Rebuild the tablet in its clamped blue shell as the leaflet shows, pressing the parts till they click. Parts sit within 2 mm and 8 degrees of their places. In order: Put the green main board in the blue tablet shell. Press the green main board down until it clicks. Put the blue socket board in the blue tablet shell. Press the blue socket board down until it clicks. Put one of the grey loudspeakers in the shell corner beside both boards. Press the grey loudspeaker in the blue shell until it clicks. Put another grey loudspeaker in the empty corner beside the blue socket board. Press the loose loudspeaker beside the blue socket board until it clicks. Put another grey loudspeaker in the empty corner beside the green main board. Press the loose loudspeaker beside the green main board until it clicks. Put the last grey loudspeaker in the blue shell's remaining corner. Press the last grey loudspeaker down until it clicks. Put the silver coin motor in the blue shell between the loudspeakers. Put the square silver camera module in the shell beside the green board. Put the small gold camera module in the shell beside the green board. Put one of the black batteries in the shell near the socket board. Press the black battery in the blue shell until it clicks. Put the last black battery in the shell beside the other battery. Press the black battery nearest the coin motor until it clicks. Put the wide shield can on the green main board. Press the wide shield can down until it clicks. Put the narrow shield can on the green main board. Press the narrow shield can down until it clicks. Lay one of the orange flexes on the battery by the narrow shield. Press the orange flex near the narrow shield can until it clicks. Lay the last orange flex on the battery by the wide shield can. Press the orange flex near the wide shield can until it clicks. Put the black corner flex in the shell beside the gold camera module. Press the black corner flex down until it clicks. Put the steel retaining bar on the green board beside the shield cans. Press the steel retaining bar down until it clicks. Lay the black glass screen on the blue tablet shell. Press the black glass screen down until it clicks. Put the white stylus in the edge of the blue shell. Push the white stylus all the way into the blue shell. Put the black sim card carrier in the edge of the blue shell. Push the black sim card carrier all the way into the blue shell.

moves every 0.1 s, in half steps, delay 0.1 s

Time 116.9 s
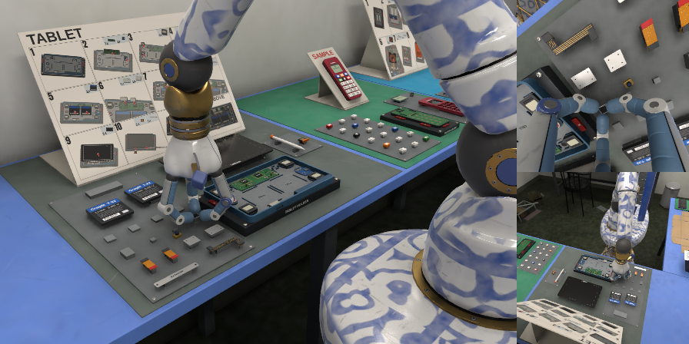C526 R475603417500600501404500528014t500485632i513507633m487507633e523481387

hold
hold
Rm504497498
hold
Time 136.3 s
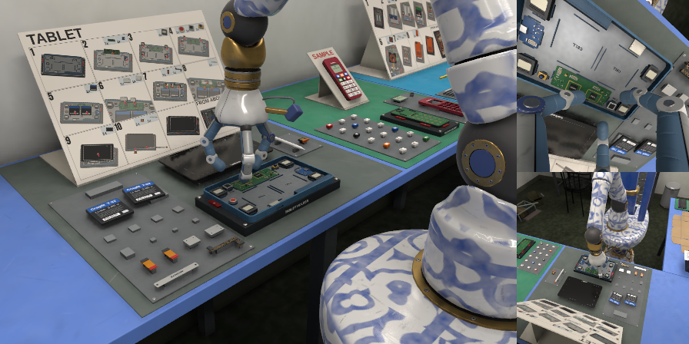C526 R492592439496600494425493434058t500462641i532518640m468518640e541478400

R456498497500548496500
R437498496500568496500t500497503
R428498496498582495500t500499501i501501501
R423500496498590495500t500499501
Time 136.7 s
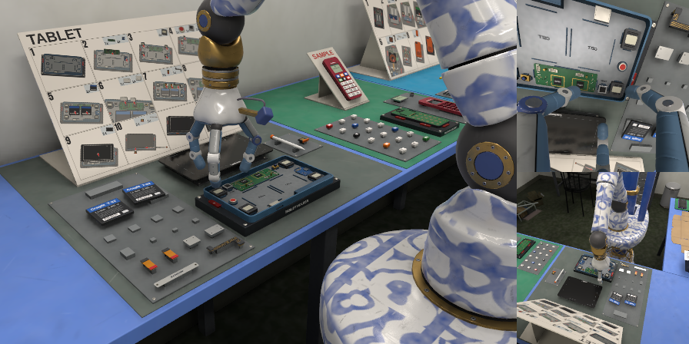C526 R480591438497600495404496473075t500455646i540523646m461523646e533481399

R420500497500592496500
R419500496502592496500
R421500495502590496500
R426500495502584496500
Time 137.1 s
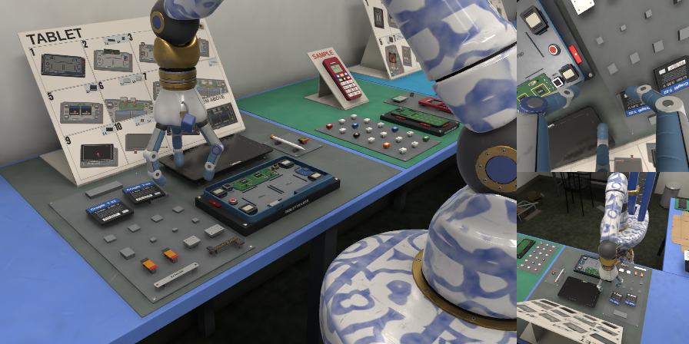C526 R464592438499600498408500538075t500454647i540523646m461523646e520487397

R434498497501576498500
R445500498501564498500
R458500498503550499500
R471500499503532499500
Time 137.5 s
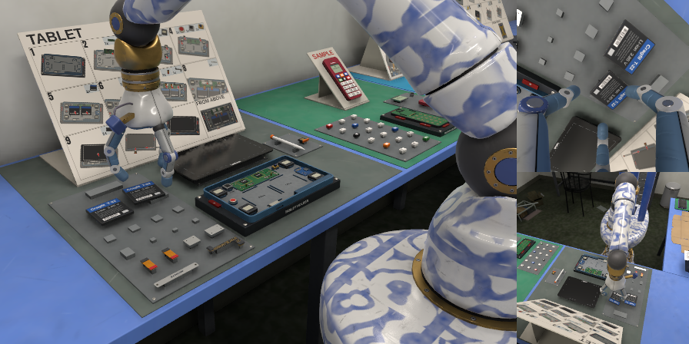C526 R452591438500600499435501576075t500454647i540523646m461523646e511494394

R483500498502520501500
hold
hold
hold
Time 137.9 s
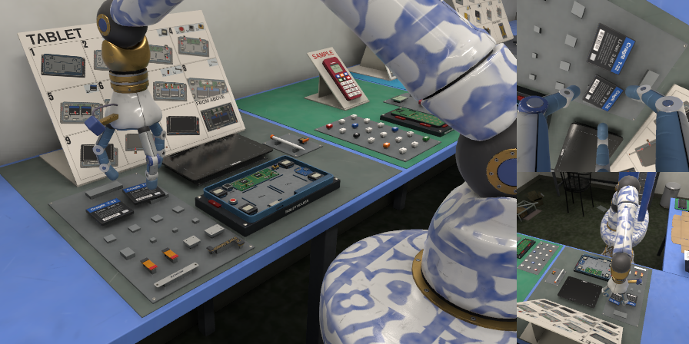C526 R449592437500600500442500582075t500454647i540523646m461523646e509495393

R501508503
R500518504t500504500i495497500m505497500
R499526506501500503500t500502500i498499500m502499500
R500530504t500504500i496497500m504498500
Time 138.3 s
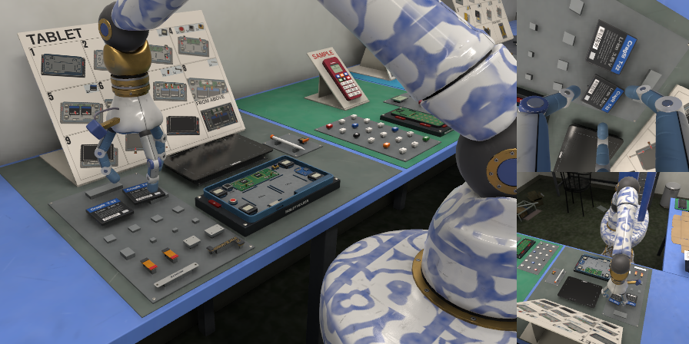C526 R449595438499600501442499582070t500456647i537521647m463521646e508496394

R501528503501498503500t500500499i501500500m499501500
R499522502
R500516500t500499500
R500514500i501501500
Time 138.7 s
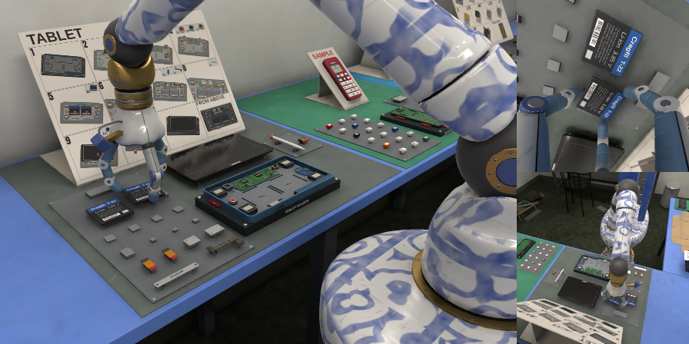C526 R449600439498600501441498581070t500457646i538521646m463522646e508498395

hold
hold
hold
Rt500505494i496498494m504498494
hold
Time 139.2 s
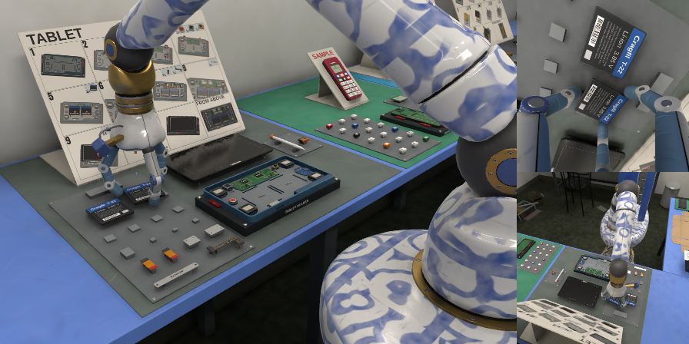C526 R449601439498600501441498581071t500456646i538522646m462522646e507498395

Rt500503496i496498494m504498494
Rt500501501i498499501m502499501
Rt500504502i493496502m506496502
hold
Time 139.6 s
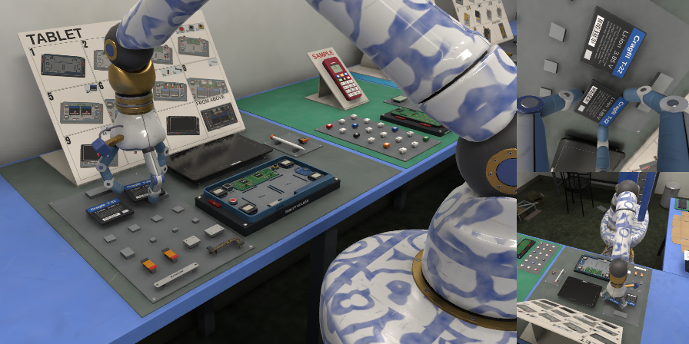C526 R449601439498600501441498581067t500459643i536521642m464521642e507498395

Rt500506498i492496498m508496498
hold
hold
hold
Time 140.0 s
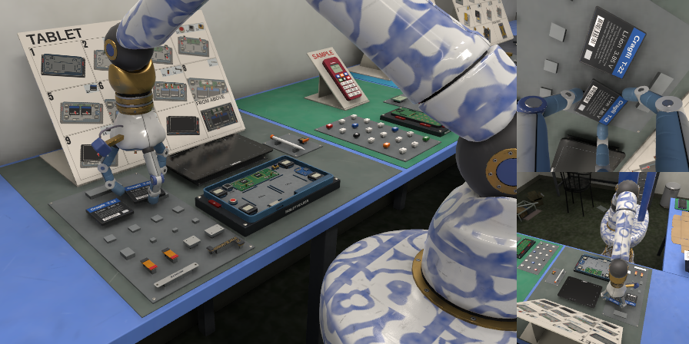C526 R449601439498600501441498581064t500460643i535520643m465520643e507498395

hold
R500490500
R500480500
R503466499
R511460501
